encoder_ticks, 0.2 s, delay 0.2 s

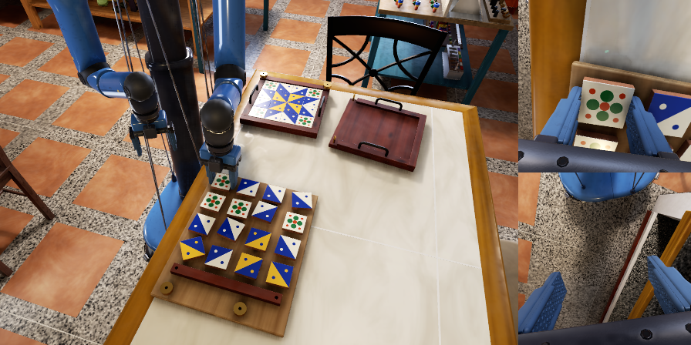R joints -32 -10 125 0 -115 32, 312 -68 1022, 0 0 -100, 0 100 0, 94. L joints -14 15 100 0 -114 -14, 506 108 1046, 2 -1 -100, 48 88 0, 51. Torso joints 845. Base. Camera 1154 64 1793, -65 15 -74, 21 98 1
1679,1929,3474,2048,741,2417,94,1890,2222,3182,2053,753,1884,51,845,0,0,2048

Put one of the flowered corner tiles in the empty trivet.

1678,1929,3475,2048,741,2418,94,1891,2206,3237,2052,752,1882,45,845,0,0,2048
